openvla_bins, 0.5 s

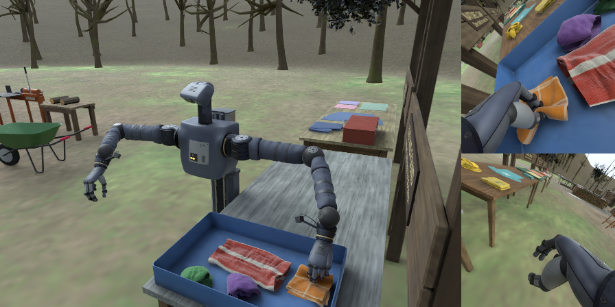R -606 200 1405, 20 97 14, -51 22 -83, 34, tips 15 22 124, 24 71 125, 6 71 125, -10 40 66, -22 39 60. L 293 441 1078, 2 93 35, 47 -32 82, 0, tips 15 -38 125, 23 -50 125, 6 -49 125, -10 -41 58, -21 -40 53. Base. Camera 1616, -2 -94 -34

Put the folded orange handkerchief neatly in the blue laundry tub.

128 128 128 128 128 128 92 128 128 128 128 128 128 128 128 128 128 128 128 128 128 128 126 85 119 138 130 122 1 128 128 128 128 128 128 128 128 128 127 127 127 128 127 127 128 128 128
